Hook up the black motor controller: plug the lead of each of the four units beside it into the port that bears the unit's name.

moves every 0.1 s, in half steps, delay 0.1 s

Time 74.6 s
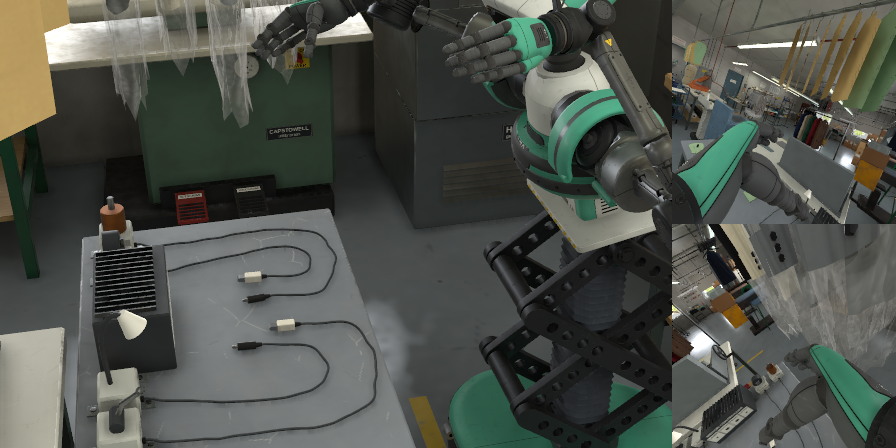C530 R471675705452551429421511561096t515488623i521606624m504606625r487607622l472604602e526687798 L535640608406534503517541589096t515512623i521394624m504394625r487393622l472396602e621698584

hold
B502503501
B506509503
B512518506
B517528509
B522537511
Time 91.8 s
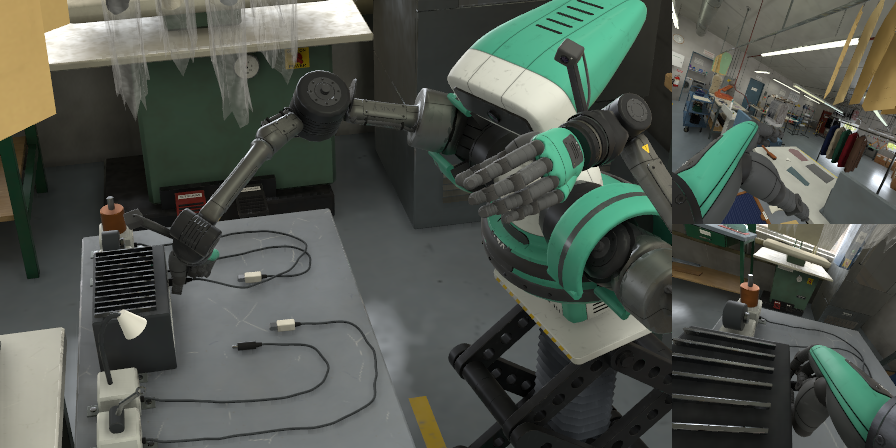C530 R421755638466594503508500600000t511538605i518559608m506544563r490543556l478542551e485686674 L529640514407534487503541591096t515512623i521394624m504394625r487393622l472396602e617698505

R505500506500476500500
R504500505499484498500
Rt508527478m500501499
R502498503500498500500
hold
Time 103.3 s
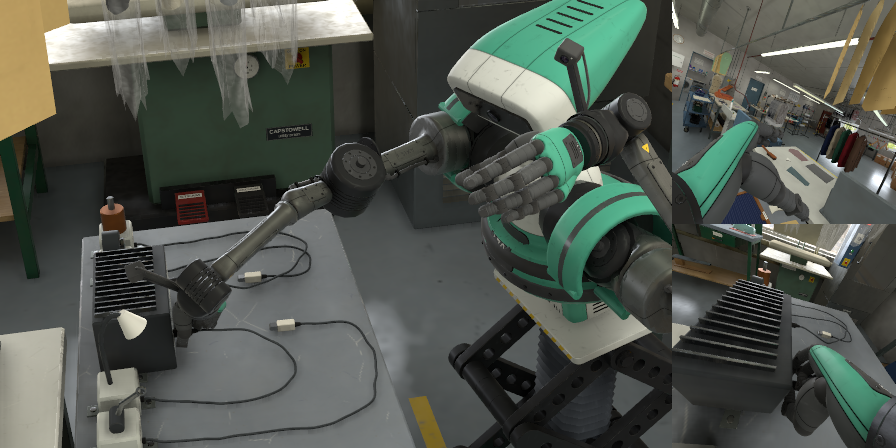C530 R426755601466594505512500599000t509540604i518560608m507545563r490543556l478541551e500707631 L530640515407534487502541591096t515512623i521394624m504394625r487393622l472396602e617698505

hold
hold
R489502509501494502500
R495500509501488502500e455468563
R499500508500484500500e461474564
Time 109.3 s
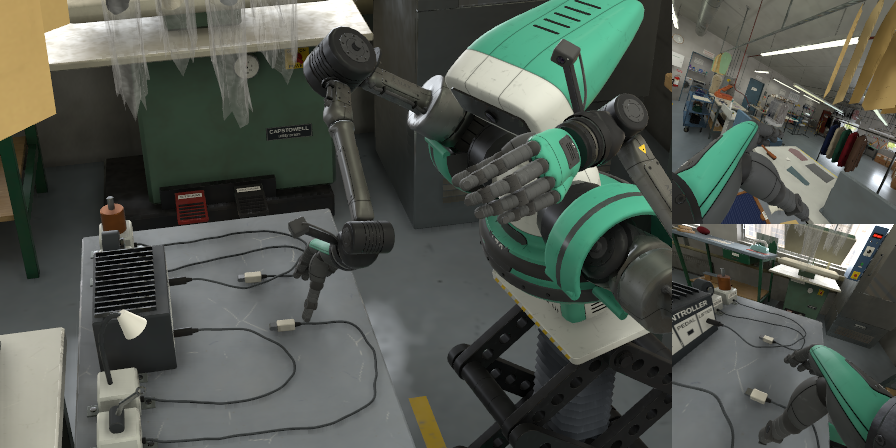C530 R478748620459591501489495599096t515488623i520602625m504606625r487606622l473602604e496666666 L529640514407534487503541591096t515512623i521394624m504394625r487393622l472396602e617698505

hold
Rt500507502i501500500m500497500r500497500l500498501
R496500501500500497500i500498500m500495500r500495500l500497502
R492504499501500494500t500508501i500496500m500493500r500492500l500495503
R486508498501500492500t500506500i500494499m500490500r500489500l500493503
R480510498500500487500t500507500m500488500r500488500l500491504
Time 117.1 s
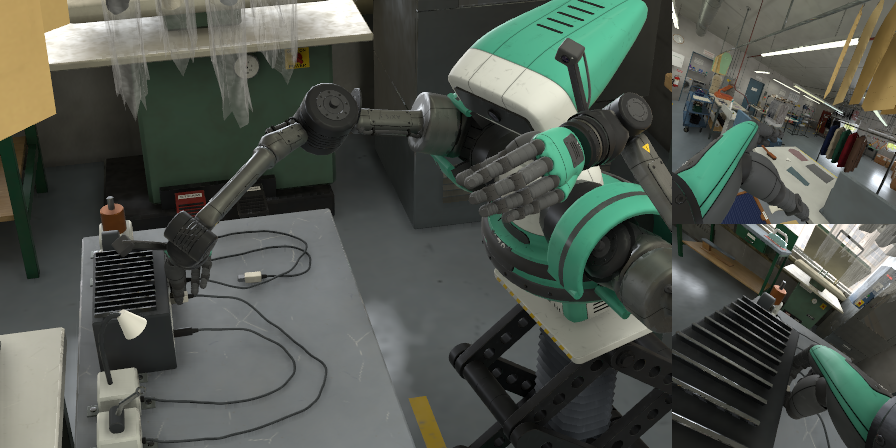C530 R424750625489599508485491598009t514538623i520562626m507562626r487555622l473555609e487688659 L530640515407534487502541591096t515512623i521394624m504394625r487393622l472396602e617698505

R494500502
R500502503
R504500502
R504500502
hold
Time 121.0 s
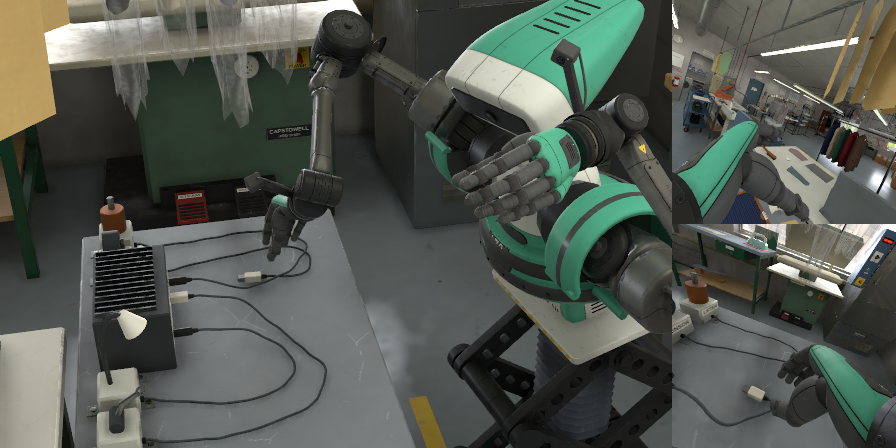C530 R462748657466594501489495599030t515524624i521569625m504569625r487570621l473572609e496673707 L529640514407534487503541591096t515512623i521394624m504394625r487393622l472396602e617698505

hold
R490504497500500497500
R480510498501502492500
R472518497500502484500
R465528494501502479500
R468538495502502476500
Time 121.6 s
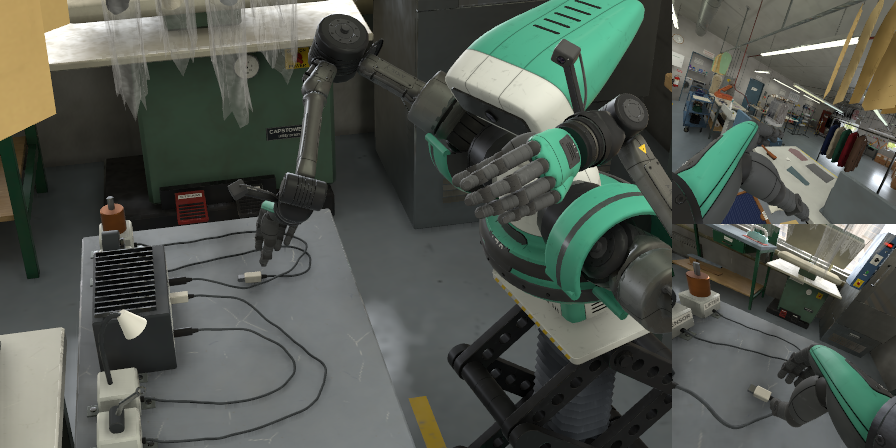C530 R457752656476597503490495599030t515524624i521569625m504569625r487570621l473572609e494676703 L529640514407534487503541591096t515512623i521394624m504394625r487393622l472396602e617698505

R475542497503502478500
R486538498500502484500
R494530499501500492500
R500518500500500497500
R500508500
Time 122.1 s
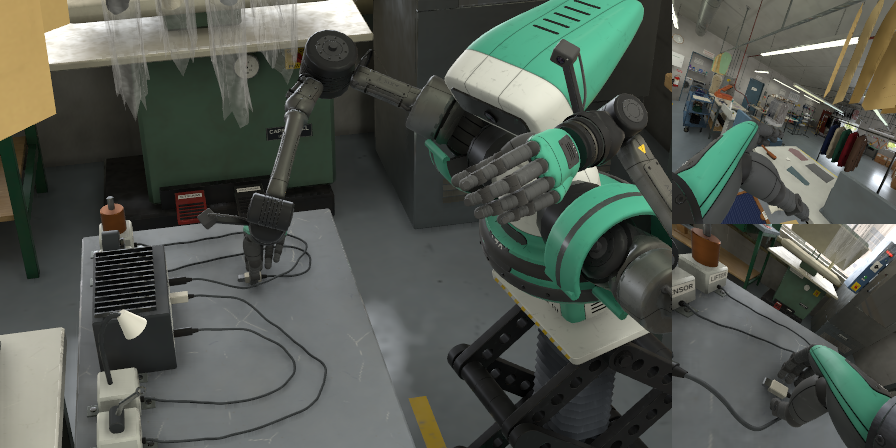C530 R454761656489599504491495599030t515524624i521569625m504569625r487570621l473572609e490680699 L529640514407534487503541591096t515512623i521394624m504394625r487393622l472396602e617698505

hold
Re502492496
hold
hold
Rt500502501i500497500m500498500r500498500l500497500
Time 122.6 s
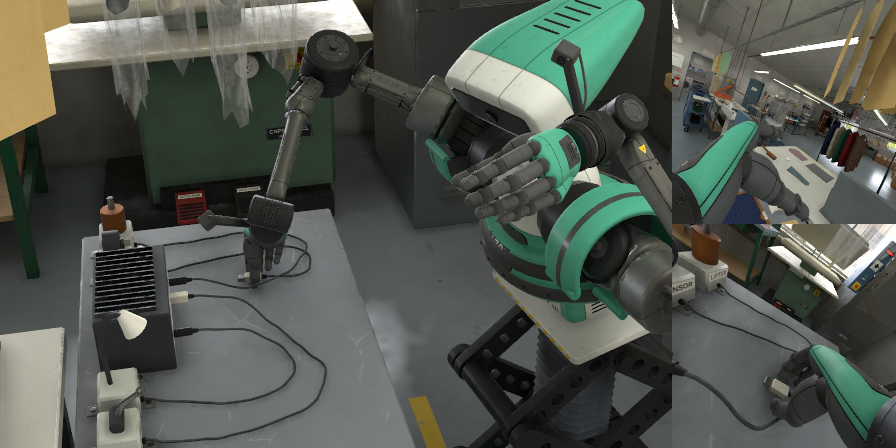C530 R454761656489599504491495599030t515524624i521569625m504569625r487570621l473572609e491679699 L529640514407534487503541591096t515512623i521394624m504394625r487393622l472396602e617698505

Rt500503500i500498500m500499500r500497500
Rt501512497i500493498m500497499
Rt502523493i499488497m500493498
Rt502519494r500494500l500495500
R500498500t502516494i500490497m500495498
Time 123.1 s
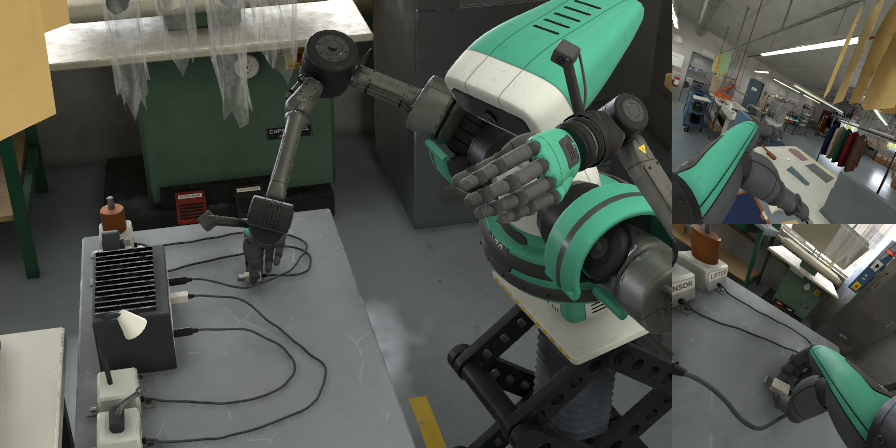C530 R454762656489599504491495599012t515537622i521563624m504564624r487566621l473568609e490679699 L528640514407534487503541591096t515512623i521394624m504394625r487393622l472396602e617698505

R500496500t502516494i500488496l500496500
R502488499t502517494i500486496m500494499r500497500l500497500
R502478496l500497500
R502462483t502518493i499486495m501493498r500498500l500497500
R501450466500498500500t502520492i499485494m501492497r500497500l500497500
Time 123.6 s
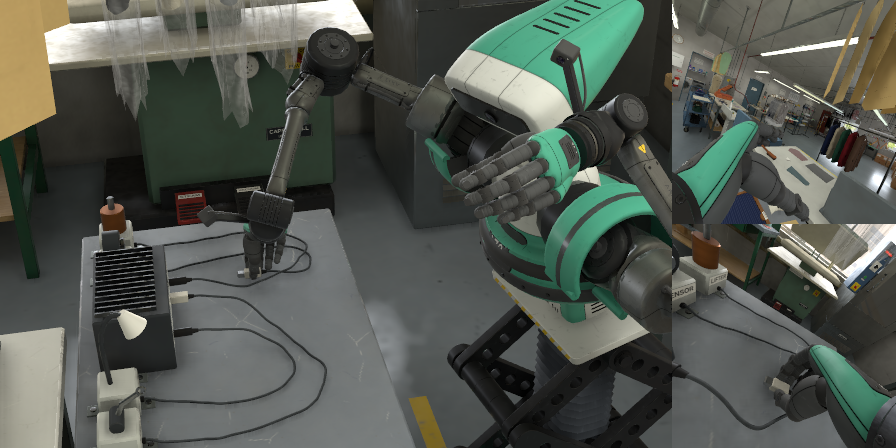C530 R454757654489599504491495599011t515537622i522562625m504564625r487560621l472562609e491678698 L528640515407534487503541591096t515512623i521394624m504394625r487393622l472396602e617698505

R500452442503494500500
R497460421503492500500i499486496
R491474411502494499500
R484486408500494500500
R473498410501492502500t503522491i499485494m500491497r500498500l500499500
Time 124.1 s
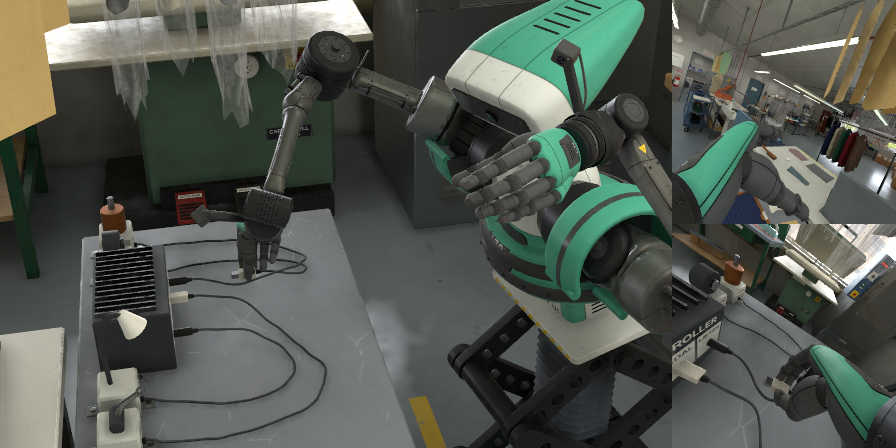C530 R452748634489599505485494599011t515537622i521562625m504563625r487558622l472560609e489675681 L529640514407534487503541591096t515512623i521394624m504394625r487393622l472396602e617698505

R462504416501492502500
R448510427500492500500
R440512443500494500500
R444510465500496503500
R456508483500498503500
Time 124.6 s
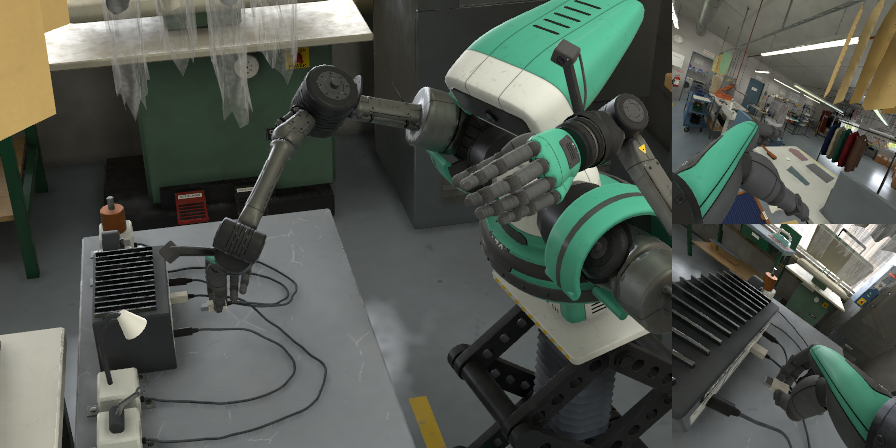C530 R439750616489599505480492598010t516536623i521561625m504562625r487557622l472559609e488683661 L528640514407534487503541591096t515512623i521394624m504394625r487393622l472396602e617698505

R472504494
R486502498
hold
hold
hold
hold
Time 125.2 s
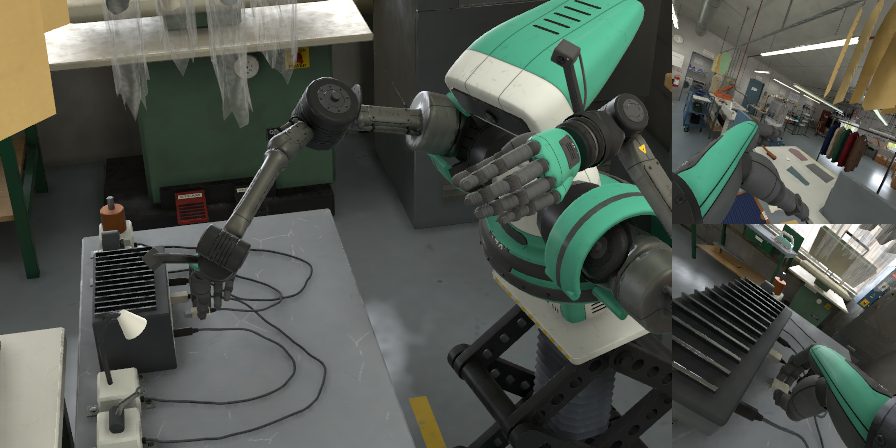C530 R435751615488599505479492598010t516536623i521561625m504562625r487557622l472559609e488685658 L529640514407534487503541591096t515512623i521394624m504394625r487393622l472396602e617698505

hold
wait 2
R494498499500502500500
R490498497500504500500
R482498496500506500500
R478498494499506498500
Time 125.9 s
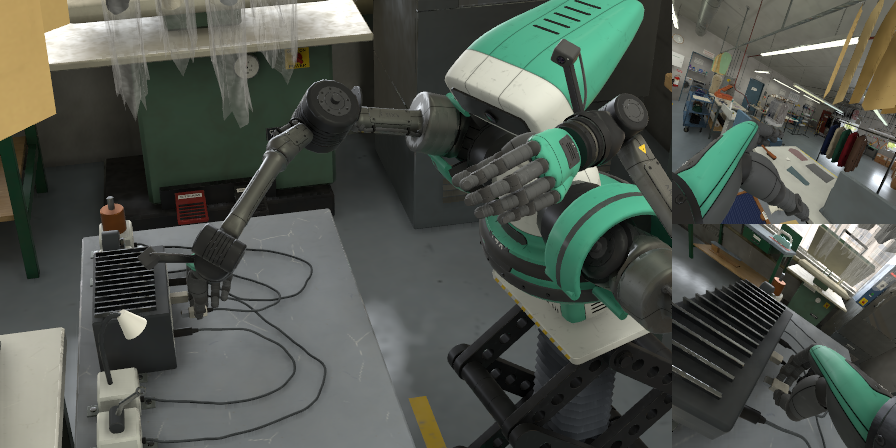C530 R433750615488599506482492598010t516536623i521561625m504562625r487557622l472559609e489686656 L529640514407534487503541591096t515512623i521394624m504394625r487393622l472396602e617698505

R482500496
R489500499498502501500
R493500501
R492498499
R492498499
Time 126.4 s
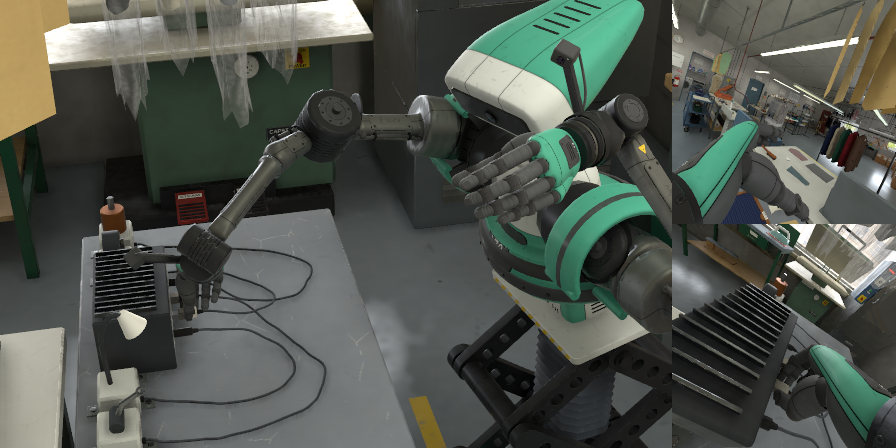C530 R430751614488599505484493599010t516536623i521561625m504562625r487557622l472559609e489689653 L529640514407534487503541591096t515512623i521394624m504394625r487393622l472396602e617698505

R492498499
R492498499
Rt503523491i499485495m500491497r501496498l500499500
hold
hold
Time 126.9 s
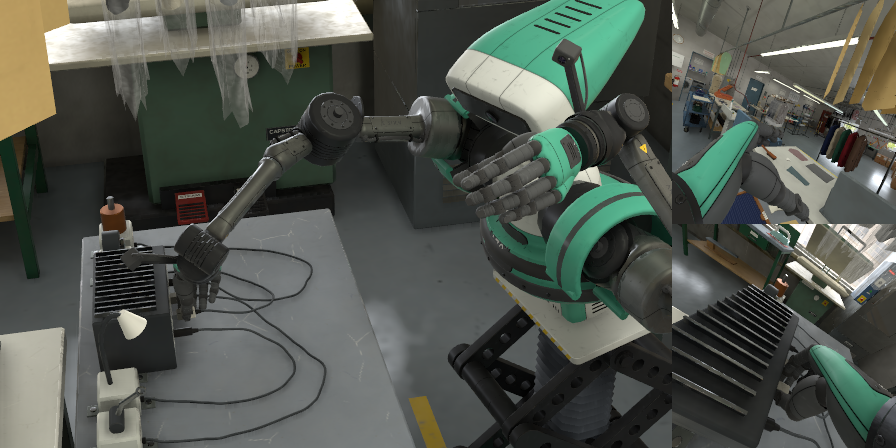C530 R429750614488599505484493599010t515536623i521561625m504562625r488556621l472558609e489689653 L529640514407534487503541591096t515512623i521394624m504394625r487393622l472396602e617698505

R494500499t504530486i499481493m501489496l500499500
R492500499t507544472i499472487m501484493r501494498
R489500499t509549465i498468483m501482491r501493497
R487500500t509549464i499468483l500499500
R486500501t509549464i499467483m502481491
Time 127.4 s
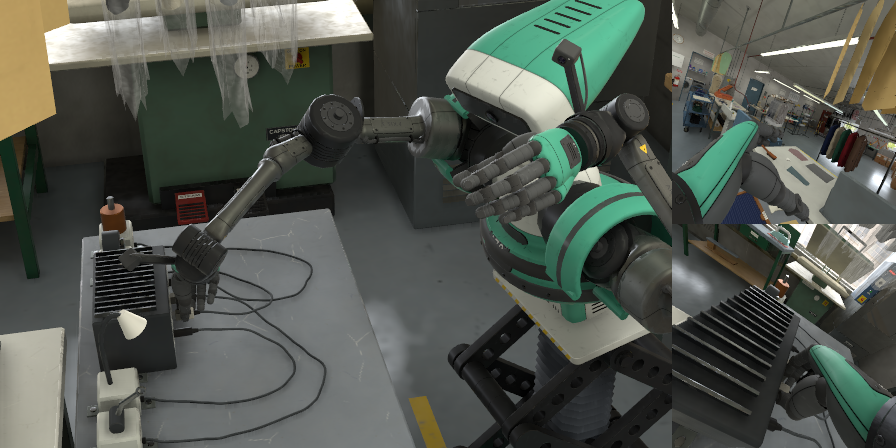C530 R428750613489599505484493598009t515537623i521561625m502561625r488555621l472557609e489690651 L529640514407534487503541591096t515512623i521394624m504394625r487393622l472396602e617698505

R482500499l500498500
R477500500t510550463i499466482
R474500500
R474500500
R474500500
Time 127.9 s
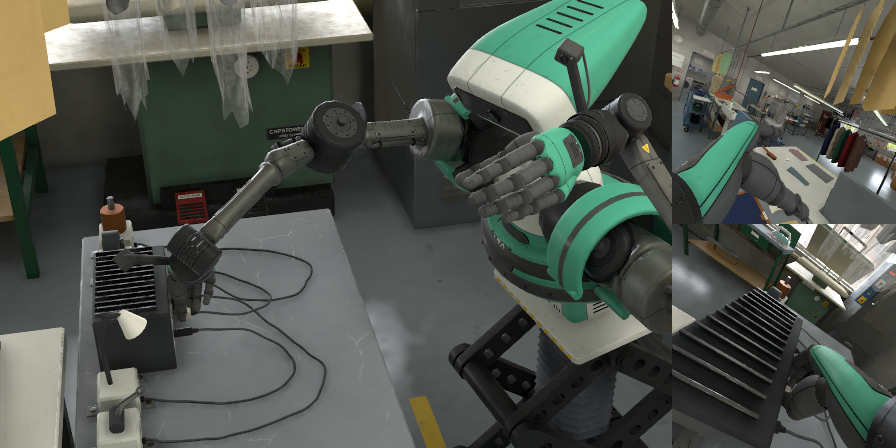C530 R426750613489599505484493598009t513537623i520561625m500561625r488555620l472555609e490692649 L529640515407534487503541591096t515512623i521394624m504394625r487393622l472396602e617698505

R477500500500500503500
hold
hold
hold
R487500500
R494500502
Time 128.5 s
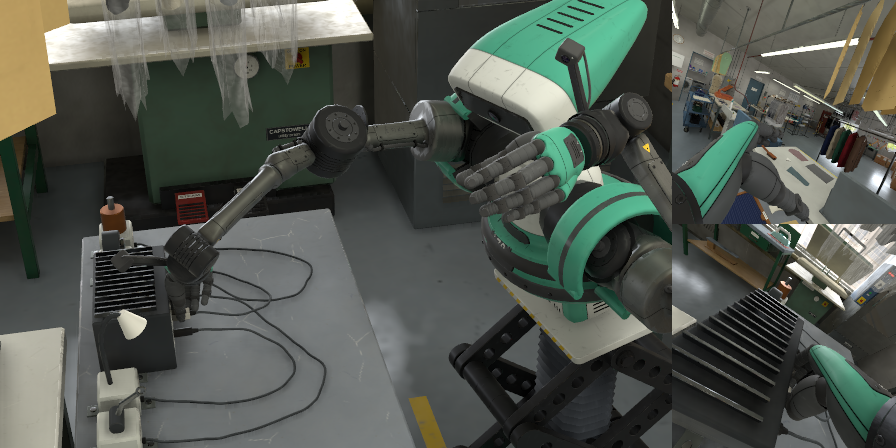C530 R426750613489599506484493598009t512537623i520561625m499561626r488555620l472555609e490693648 L530640515407534487502541591096t515512623i521394624m504394625r487393622l472396602e617698505

R500500503
R505500503
R507500502
R504500502t511551463i499466482m505480491l500499500
hold
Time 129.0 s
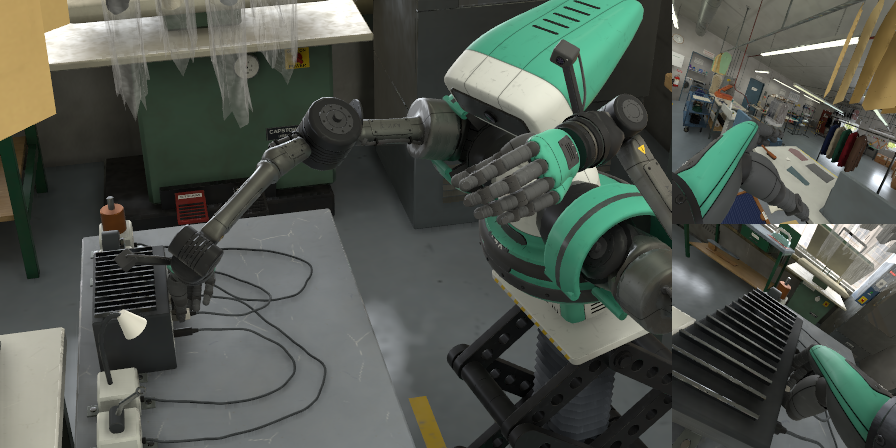C530 R427750613488599505484493598009t514537623i520560625m500561626r488554620l472555609e489690651 L528640514407534487503541591096t515512623i521394624m504394625r487393622l472396602e617698505

hold
Rt510551464i498467483
Rt507541476i499475488m505486493r500501500l500504501
Rt503514495i500493497m503497497r500508501l500509501
Rt501492501i500506499m501506499r499513502l500514500
Rt500488501i500508499m501508499r499513501l500509500
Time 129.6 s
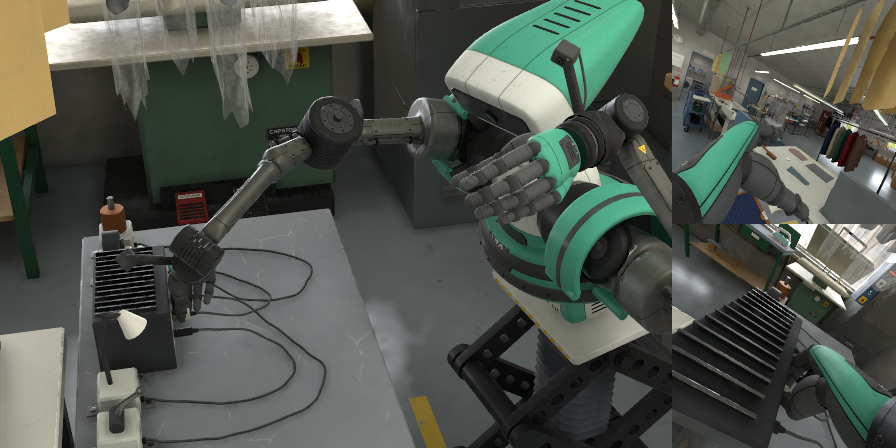C530 R427750613488599505484493598012t515535623i522562625m503563625r488561621l472563610e489690651 L529640514407534487503541591096t515512623i521394624m504394625r487393622l472396602e617698505

Rt500487501i499508500m501508500l501508500
Rt500493500i500504500m501504500r500504500
Rt500499500m501500500
R500496500i500499500
R503488500
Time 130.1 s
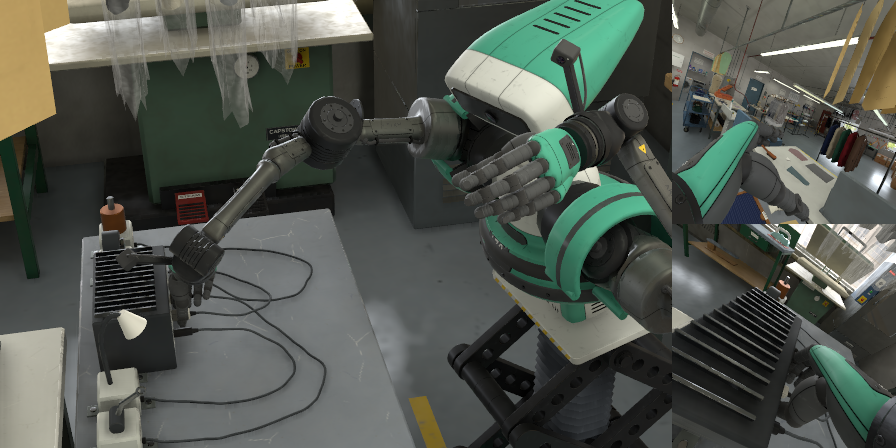C530 R427750614488599505484493598029t515524624i521569625m504569625r487569621l473571610e489690651 L529640514407534487503541591096t515512623i521394624m504394625r487393622l472396602e617698505

R508474501
R518456504500500503500
R531442507498500507500t500496500i500504500m500504500r500504500l500504500e505444532
R550436509497498515500t500491500i500509500m500510500r500510500l500510500
R567434511496498521500t500489500i500511500m500511500r500511500l500511499
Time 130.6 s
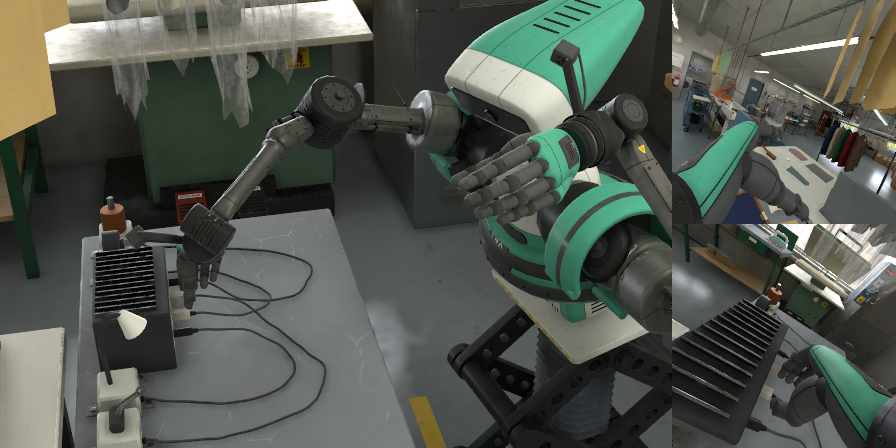C530 R434738615482598504484493598037t515521624i521573625m504573625r487574621l473576610e491679659 L528640514407534487503541591096t515512623i521394624m504394625r487393622l472396602e617698505

R581444513494498522500
R585450515494498522500
R591458515494498522500l500501500e536432540
R591466515496500521500e542436528
R575476512498500517500e532458521
